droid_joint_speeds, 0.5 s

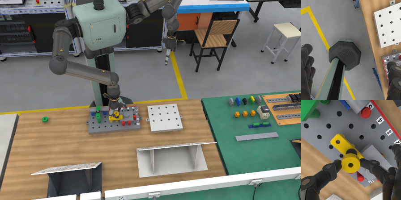R joints 96 24 -113 97 -69 3 43, 521 -113 117, 0 0 -100, -50 87 0, 28, tips 0 -24 144, 23 78 145, 0 21 146, -23 77 146. L joints 153 58 -135 127 -83 30 -76, 405 330 353, 0 0 -100, 72 -69 0, 126, tips 0 76 145, 23 -74 147, 0 -74 147, -23 -74 147. Torso joints 788. Base. Camera 1429 -395 1379, -55 33 -77, 47 88 4

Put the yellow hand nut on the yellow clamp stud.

[-0.04, -0.01, -0.01, -0.02, 0.03, -0.03, -0.01, 0.90, 0.000, 0.000, 0.000, 0.000, 0.000, 0.000, 0.000, 0.000, 0.000, 0.000, 0.000, 0.000, 0.00, 0.00, 0.00, 0.00, 0.00, 0.00, 0.00, 0.00, 0.000, 0.000, 0.000, 0.000, 0.000, 0.000, 0.000, 0.000, 0.000, 0.000, 0.000, 0.000, 0.000, 0.000, 0.000, 0.000]
